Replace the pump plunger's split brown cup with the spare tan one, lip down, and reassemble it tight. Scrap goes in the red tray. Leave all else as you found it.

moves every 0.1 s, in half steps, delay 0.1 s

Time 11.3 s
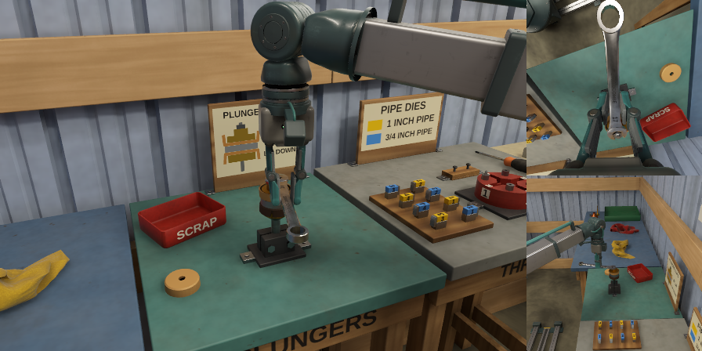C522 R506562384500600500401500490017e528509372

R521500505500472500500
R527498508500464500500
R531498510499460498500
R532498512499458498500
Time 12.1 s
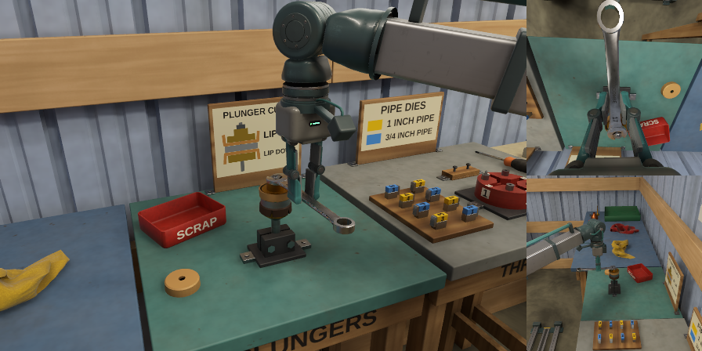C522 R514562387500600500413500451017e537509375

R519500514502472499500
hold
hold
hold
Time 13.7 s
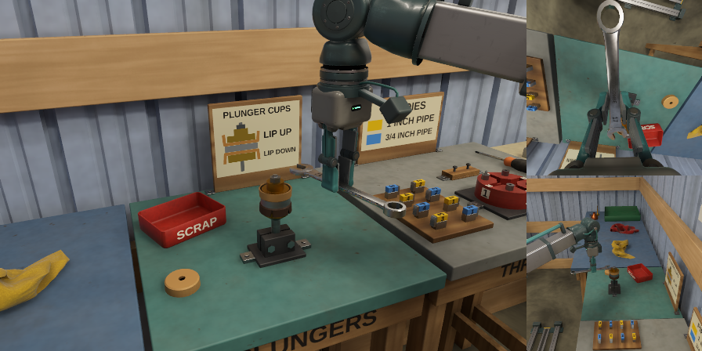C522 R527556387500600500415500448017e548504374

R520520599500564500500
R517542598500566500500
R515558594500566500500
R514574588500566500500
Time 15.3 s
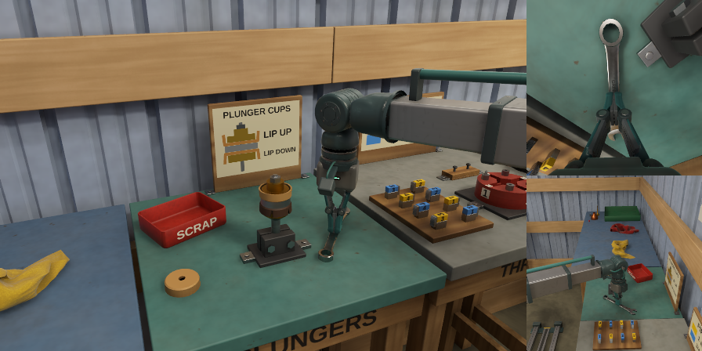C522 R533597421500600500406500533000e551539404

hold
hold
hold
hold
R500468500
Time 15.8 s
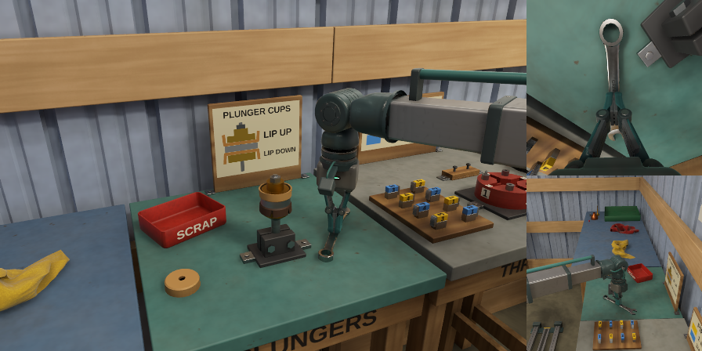C522 R533597421500600500406500533000e551539404

R496434497500502500528
R484398491500516500500
R467382482500532500500
R446378473500550500500
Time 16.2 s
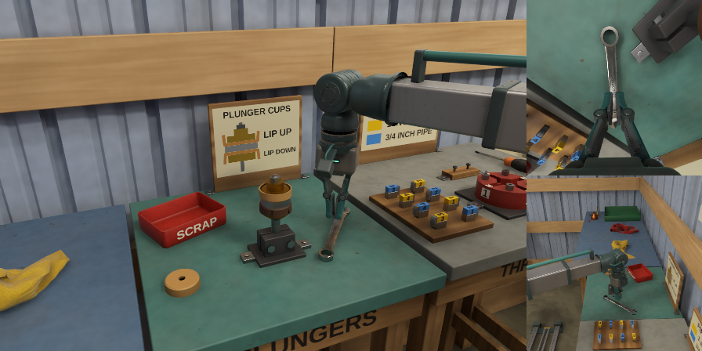C522 R532586420500600500407500537010e551532404

R433378466500562500500
R426380461500570500500
R421384457500574500500
R412402452500576500500
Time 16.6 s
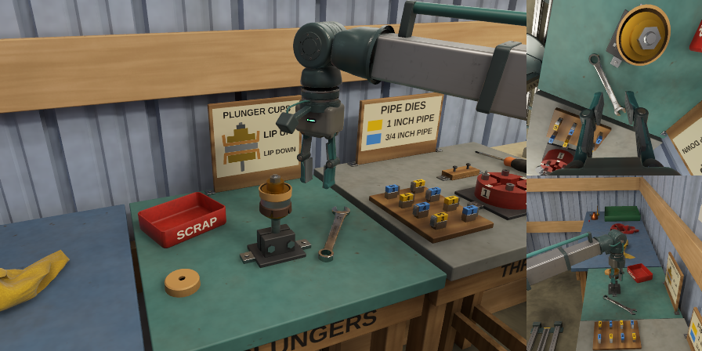C522 R520564414500600500429500570034e539511399

R405426447500574500500
R413472454500562500500
R432510464500544500500
R460524477498526501500
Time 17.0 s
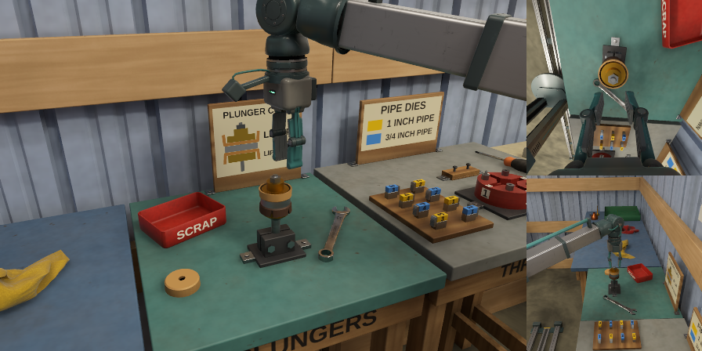C522 R507556407500600500455500590034e528503394

hold
R493508495
hold
hold
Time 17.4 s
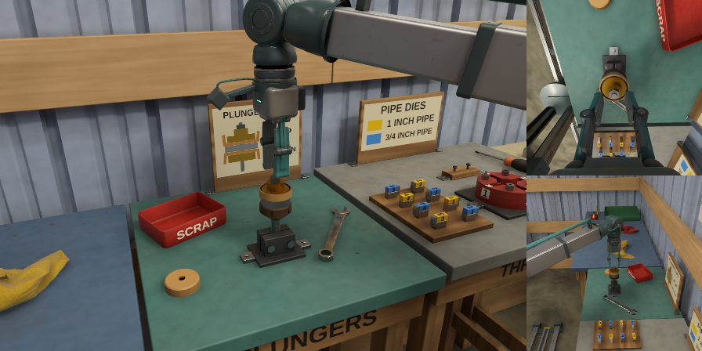C522 R503559405500600500463500593034e524506392

hold
R501512502
R501522502502500499466
R501522502
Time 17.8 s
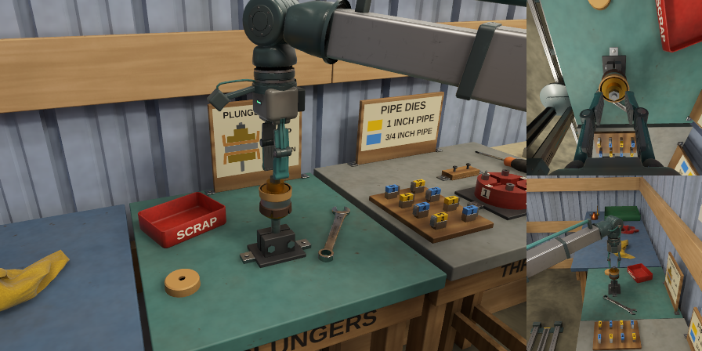C522 R503560405500600500463500593034e524507392

hold
hold
hold
R500500500
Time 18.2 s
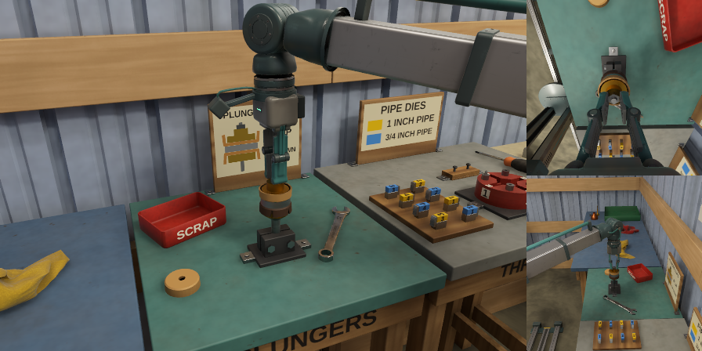C522 R503562405500600500463500593016e524509392

hold
hold
hold
hold
R498500501501456502500
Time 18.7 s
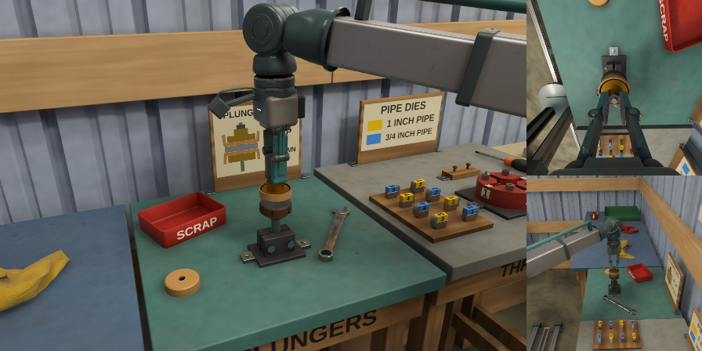C522 R503562405500600500463500593016e524509392

R498500501501412502500
R498500501500378500500
R498500501500366500500
R500500500500362500500
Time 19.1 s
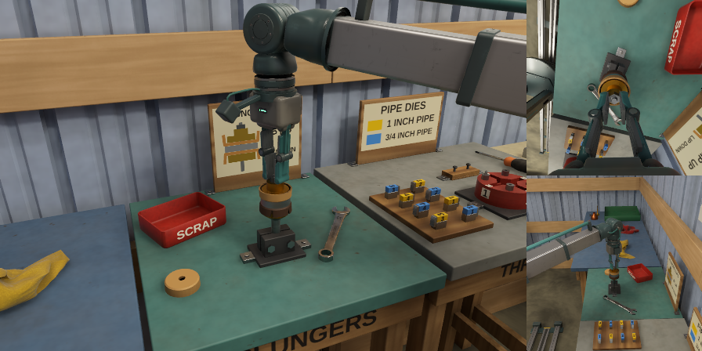C522 R503562405500600500420500559016e524509392

R500500500500360500500
R500500500500358500500
R500500500500358500500
R500500500500358500500
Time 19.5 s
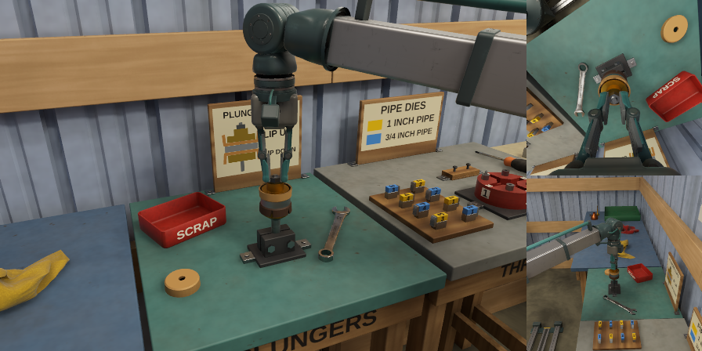C522 R503562405500600500401500485016e524509392

R502500499500358500500
R502500499500358500500
R502500499500358500500
R503500501500358500500
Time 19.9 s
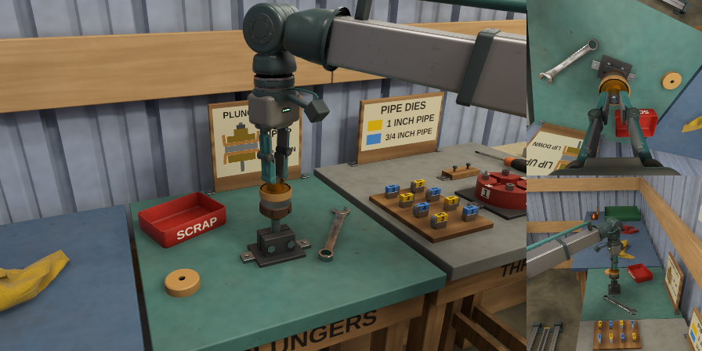C522 R503562405500600500433500426016e524509392

R503500501500358500500
R503500501502358499500
R503500501502360499500
R503500501502360499500
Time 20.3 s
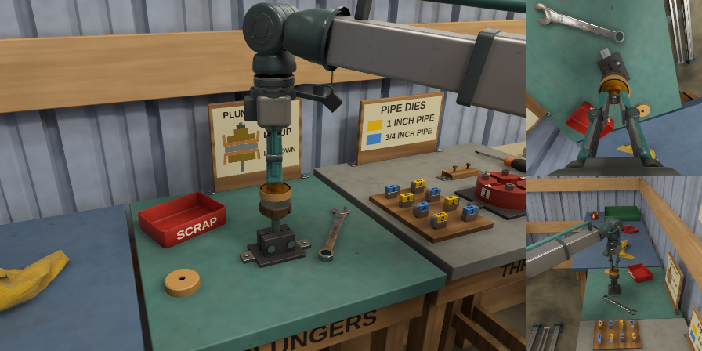C522 R503562405500600500516500401016e524508392

R504500503502358499500
R504500503502358499500
R502500504502358499500
R502500504502358499500
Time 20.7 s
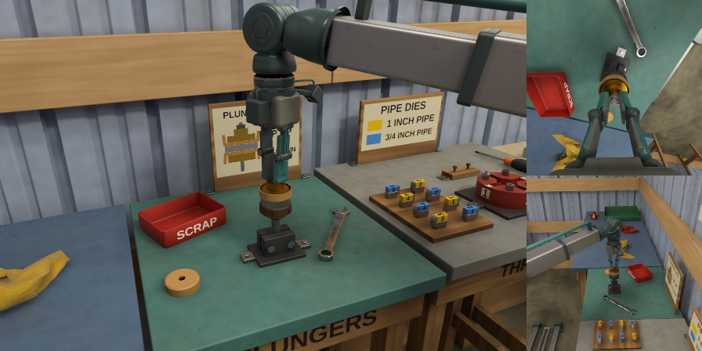C522 R503562405500600500575500434016e524508392

R502500504502358499500
R502500504502360499500
R502500504502360499500
R500500504500360500500
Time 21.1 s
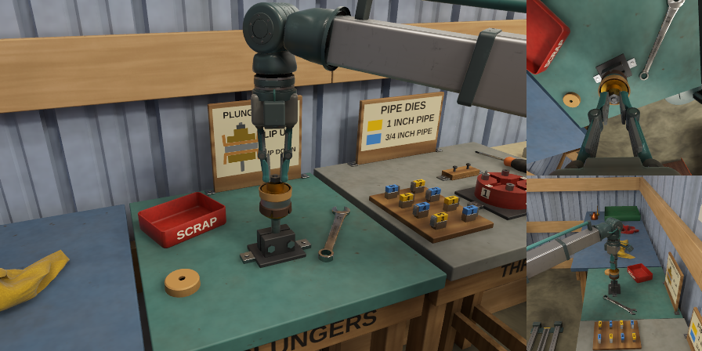C522 R503562405500600500600500506016e524508392

R500500504500366500500
R500500504501402502500
R500500504501444502500
hold
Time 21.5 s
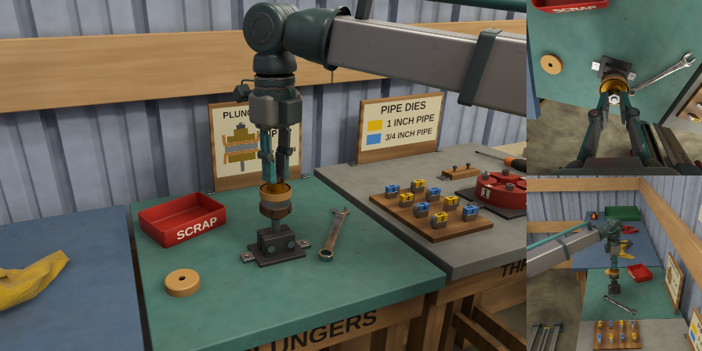C522 R503562405500600500575500567016e524508392

hold
hold
hold
R499500503502500499511
hold
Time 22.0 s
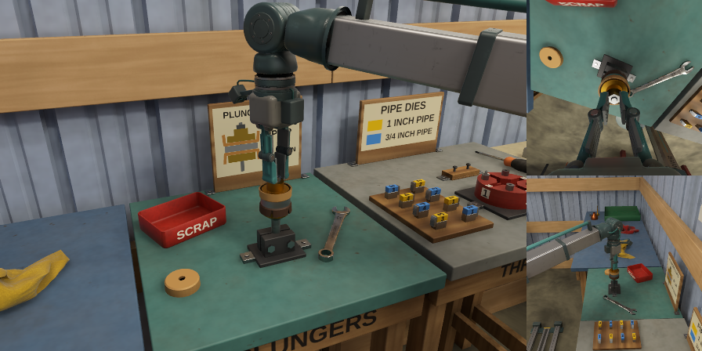C522 R503562405500600500570500571016e524508392

hold
hold
hold
hold
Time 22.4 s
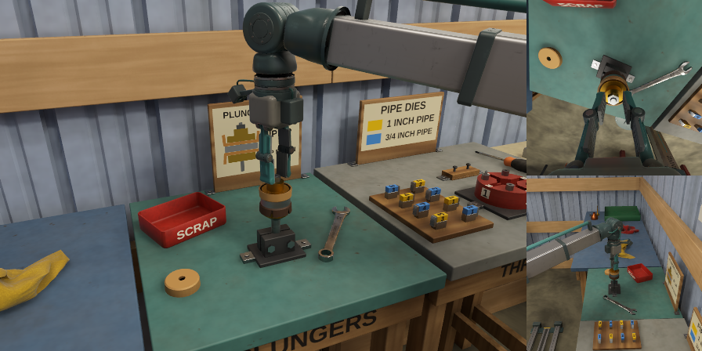C522 R503562405500600500570500571027e524508392

R500500500500524500500
R500500500500568500500
R500500500500608500500
R500500500500632500500
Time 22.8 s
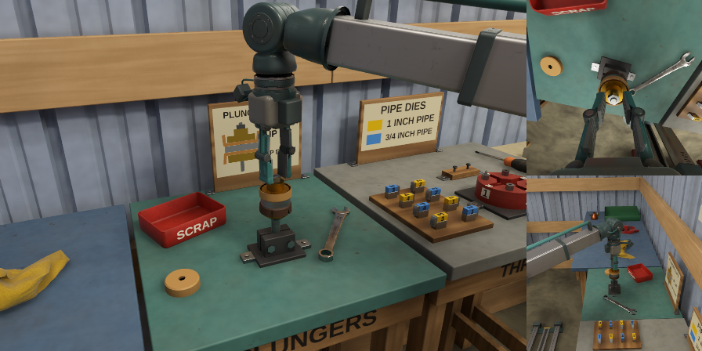C522 R503562405500600500583500556027e524508392

R500500500501640502500
R500500500501642502500
R500500500500644500500
R500500500498644501500
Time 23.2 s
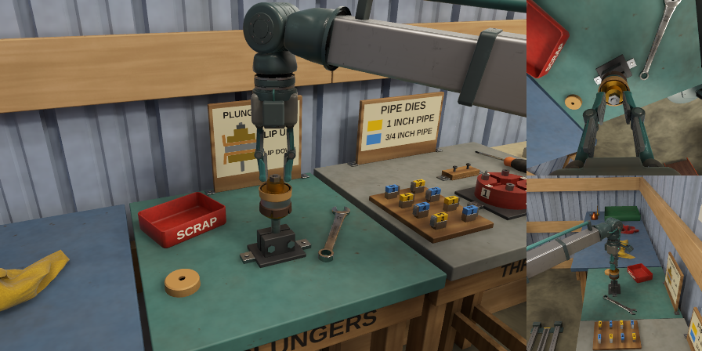C522 R503562405500600501598500483027e524508392

R500500500498644501500
R500500500500644500500
R500500500500646500500
R500500500500646500500
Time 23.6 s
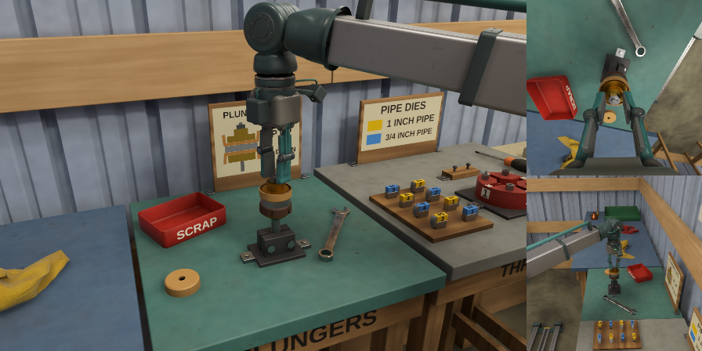C522 R503562405500600500547500412027e524508392

R500500500500646500500
R500500500500644500500
R500500500500644500500
R500500500500644500500
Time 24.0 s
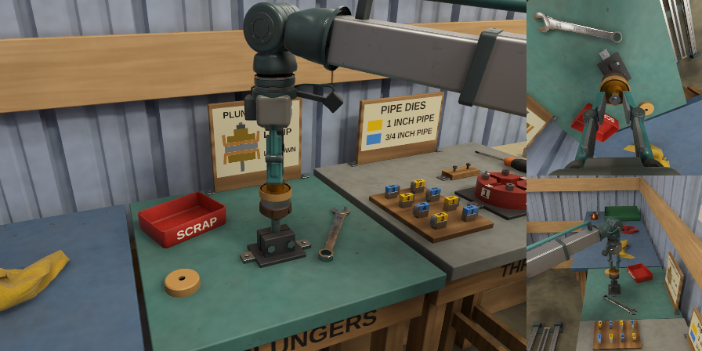C522 R503562405500600500469500405027e524508392

R500500500500644500500
R500500500500644500500
R500500500500644500500
R500500500500646500500
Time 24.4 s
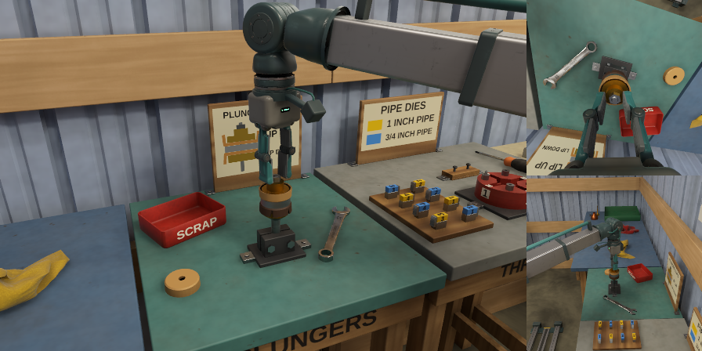C522 R503562405500600500410500456027e524508392

R500500500500646500500
R500500500501646502500
R500500500501644502500
R500500500501644502500
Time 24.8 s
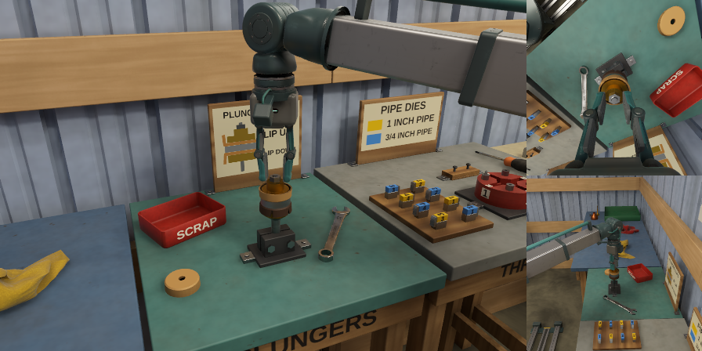C522 R503562405500600500403500526027e524508392

R500500500498644501500
R500500500498644501500
R500500500500620500500
R500500500500578500500
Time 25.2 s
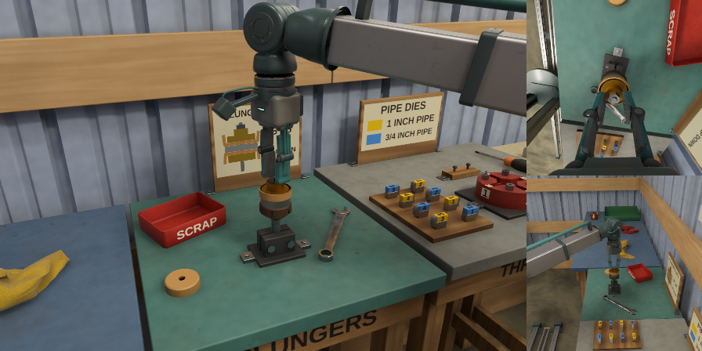C522 R503562405500600500451500587027e524508392

hold
hold
R500500500500504500500
hold
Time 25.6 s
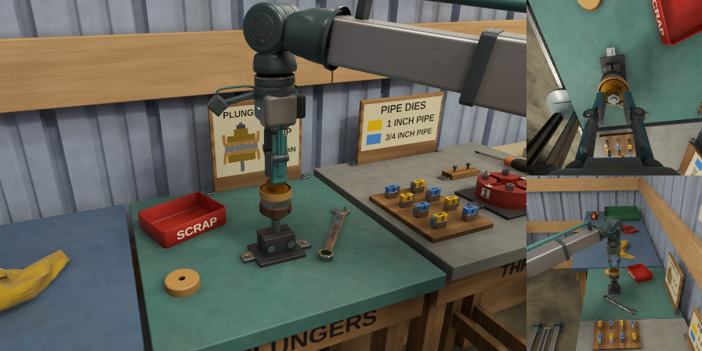C522 R503562405500600500473500596027e524508392

hold
R500500500500500500473
hold
hold
hold
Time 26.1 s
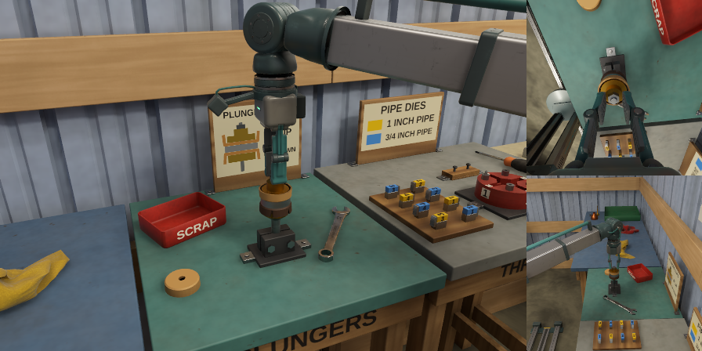C522 R503562405500600500474500596018e524508392

hold
hold
R499500503500492500500
R499500503500456500500
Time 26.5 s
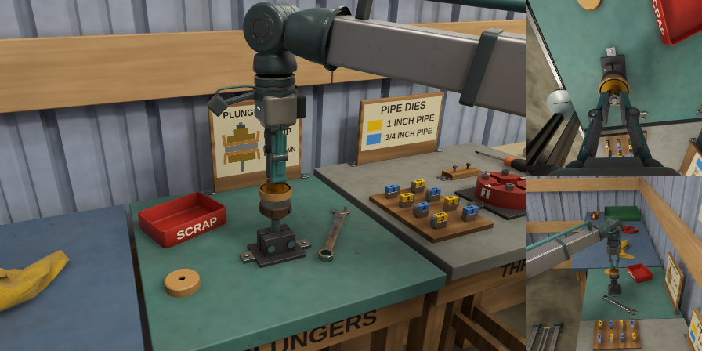C522 R503562405500600500474500596016e524508392

R500498500500412500500
R500498500500378500500
R500498500500362500500
R500498500500358500500
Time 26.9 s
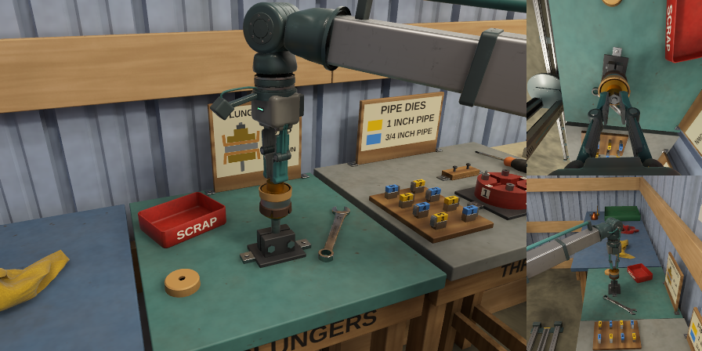C522 R503562405500600500440500580016e524508392

R500498500500356500500
R500498500500356500500
R500498500500356500500
R500498500500356500500
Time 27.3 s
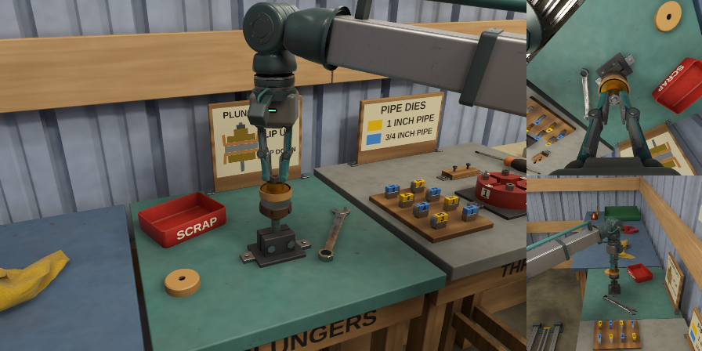C522 R503562405500600500400500504016e524508392

R500498500500356500500
R500498500500354500500
R500498500500354500500
R502498499500354500500
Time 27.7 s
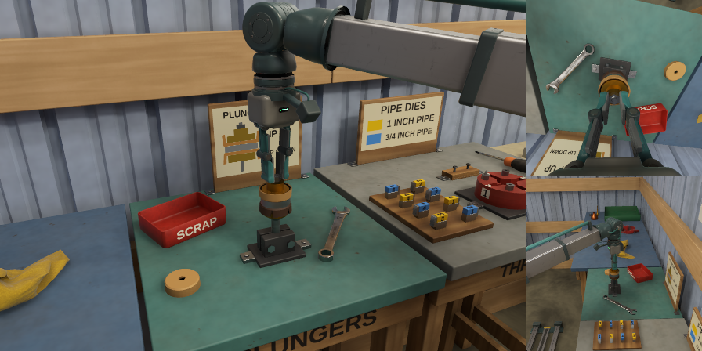C522 R503561405500600500421500438016e524508392

R502498499500356500500
R502498499500356500500
R503498501500356500500
R501498502500356500500
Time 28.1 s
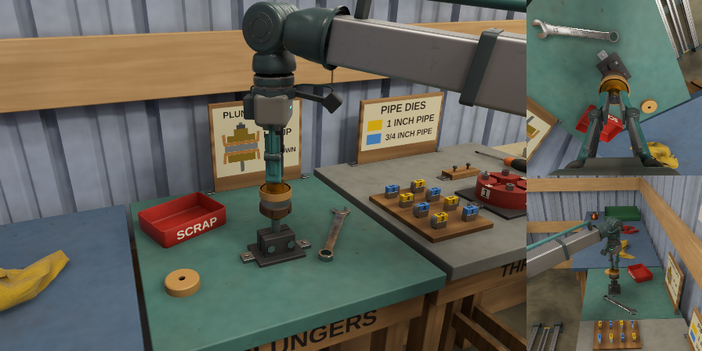C522 R503561405500600500490500400016e524508392

R501498502500356500500
R501498502500356500500
R501498502500354500500
R501498502500354500500
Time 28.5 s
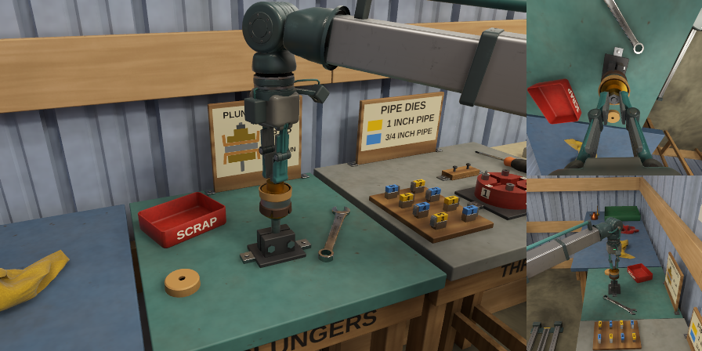C522 R503561405500600500572500431016e524508392

R501498502500354500500
R501498502500356500500
R501498502500356500500
R501498502500356500500
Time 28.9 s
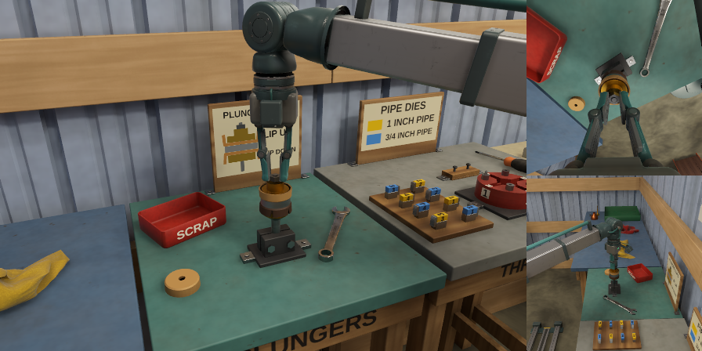C522 R503561405500600500600500495016e524508392

R501498502501362502500
R501498502501400502500
R498498501500442500500
hold
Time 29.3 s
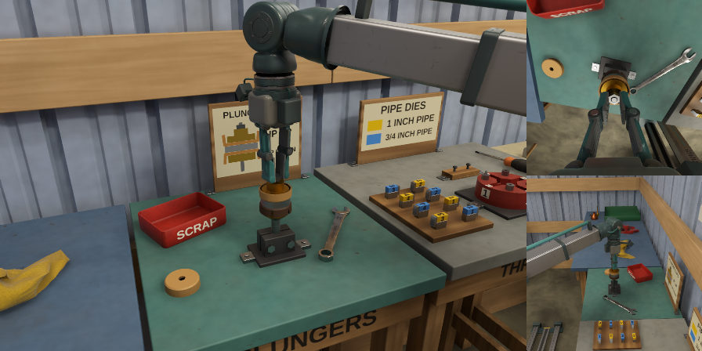C522 R503561405500600500577500563016e524508392

hold
hold
hold
R498498501500502500511
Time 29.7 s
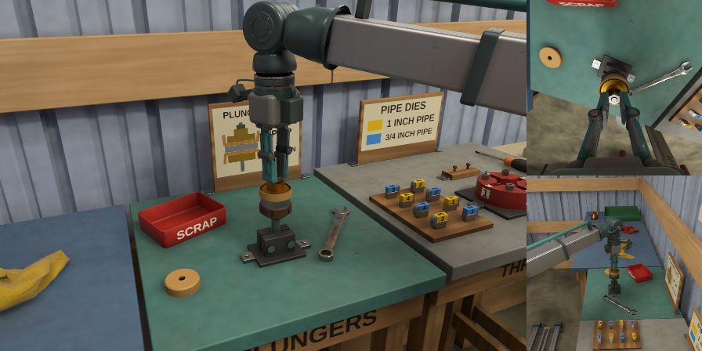C522 R503561405500600500570500571016e524508392

hold
hold
R500500500
hold
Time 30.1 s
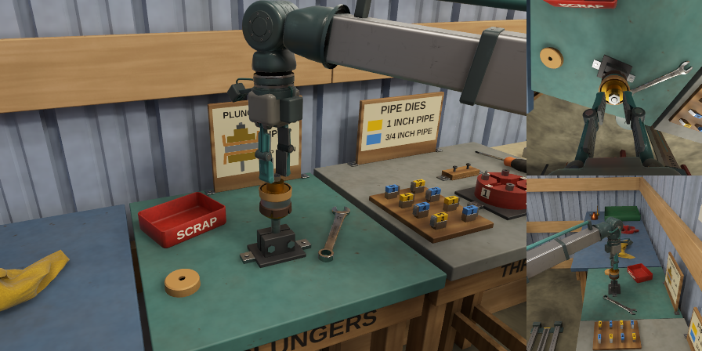C522 R503561405500600500570500571027e524508392

hold
R500500500500524500500
R500500500500566500500
R500500500500606500500
R500500500500630500500
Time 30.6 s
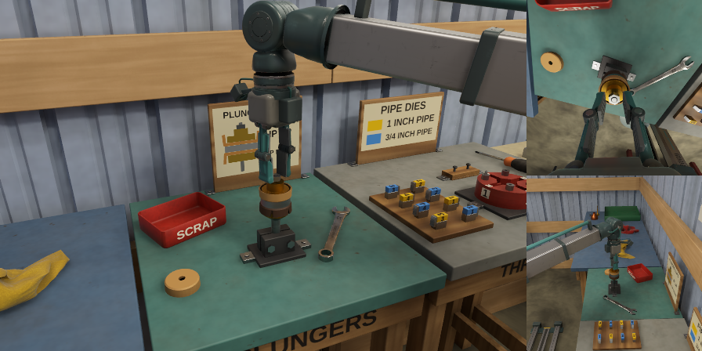C522 R503561405500600500583500556027e524508392

R500500500500640500500
R500500500500644500500
R500500500500644500500
R500500500500644500500
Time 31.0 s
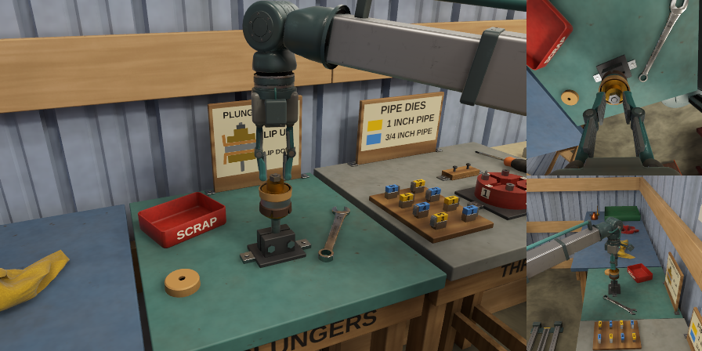C522 R503561405500600500598500482027e524508392

R500500500500644500500
R500500500500646500500
R500500500500646500500
R500500500500644500500
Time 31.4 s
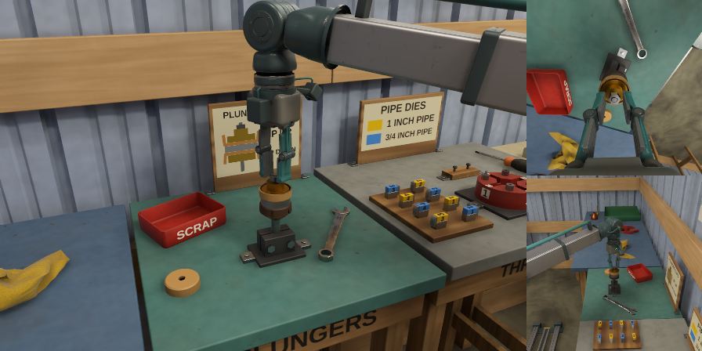C522 R503561405500600500564500423027e524508392

R500500500500644500500
R500500500500644500500
R500500500500646500500
R500500500500646500500
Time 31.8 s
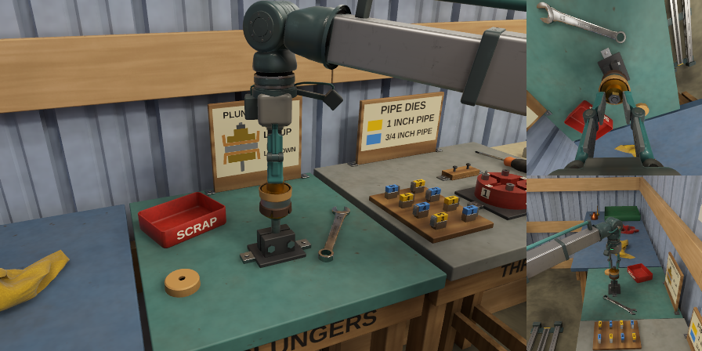C522 R503561405500600500489500401027e524508392

R500500500500644500500
R500500500500644500500
R500500500498644501500
R500500500498644501500
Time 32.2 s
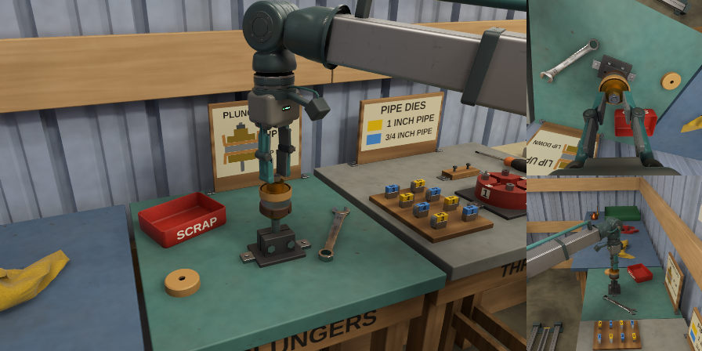C522 R503561405500600500415500448027e524508391

R500500500500644500500
R500500500500646500500
R500500500500646500500
R500500500500646500500
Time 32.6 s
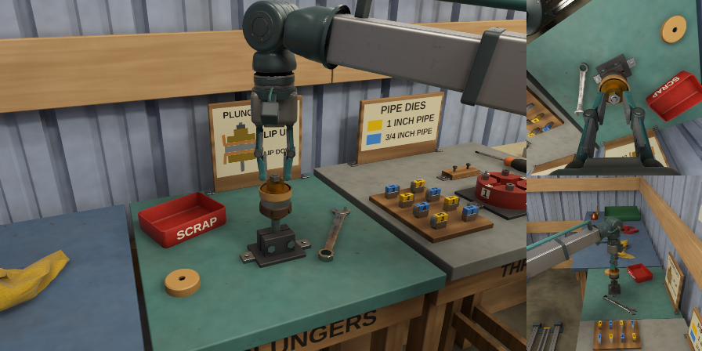C522 R503561405500600500403500525027e524508392

R500500500500644500500
R500500500500644500500
R500500500500620500500
R500500500500578500500
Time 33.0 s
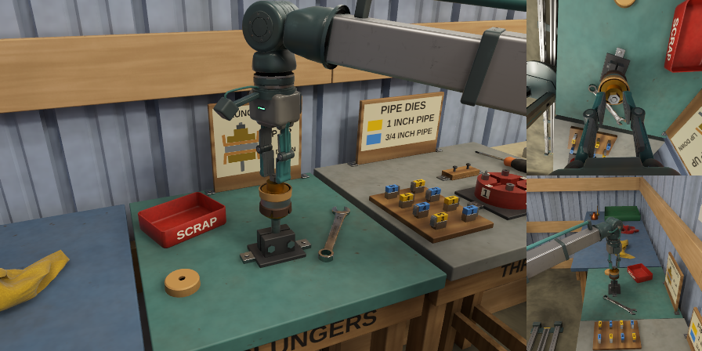C522 R503561405500600500443500582027e524508392

hold
hold
hold
hold
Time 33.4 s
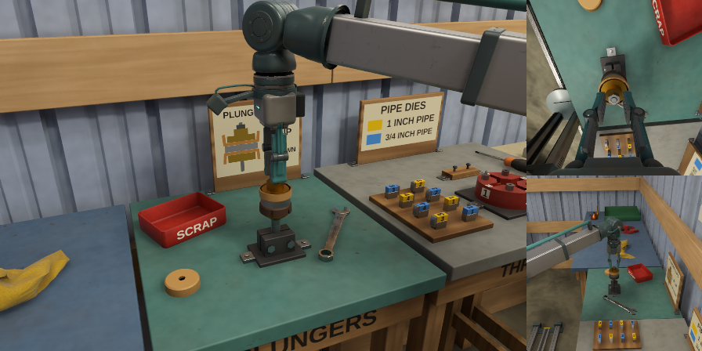C522 R503561405500600500473500596027e524508392

R500500500500500500473
hold
hold
hold
